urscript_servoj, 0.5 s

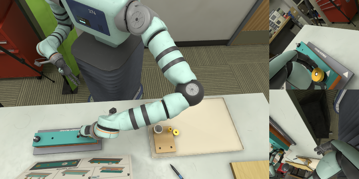R joints -9 18 -21 135 -138 75 -52, 307 -18 134, 43 87 25, -21 36 -91, 81, tips 13 -10 103, 18 89 104, 3 90 105. L joints 54 71 -60 107 104 -50 -12, 469 212 86, -1 2 -100, -42 91 2, 36, tips 13 -14 105, 18 -63 106, 3 -63 105. Torso joints 218. Base. Camera 550 440 792, -45 -21 -87, -47 88 3
servoj([-0.1537, 0.3116, -0.3650, 2.3498, -2.4052, 1.3089, -0.9073]) # right
rq_move(0) # right
set_thumb([0.013, -0.010, 0.103]) # right
set_index([0.018, 0.089, 0.104]) # right
set_middle([0.003, 0.090, 0.105]) # right
servoj([0.9363, 1.2421, -1.0421, 1.8734, 1.8101, -0.8791, -0.2128]) # left
rq_move(140) # left
set_thumb([0.013, -0.014, 0.105]) # left
set_index([0.018, -0.063, 0.106]) # left
set_middle([0.003, -0.063, 0.105]) # left
set_torso([0.218])
set_base([0.000, 0.000, 0.0000])

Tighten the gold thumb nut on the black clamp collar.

servoj([-0.1537, 0.3112, -0.3652, 2.3498, -2.4064, 1.3089, -0.9064]) # right
servoj([0.9278, 1.2621, -1.0518, 1.9226, 1.6814, -0.8159, -0.0537]) # left
rq_move(169) # left
set_thumb([0.013, -0.020, 0.105]) # left
set_index([0.018, -0.057, 0.106]) # left
set_middle([0.003, -0.059, 0.106]) # left
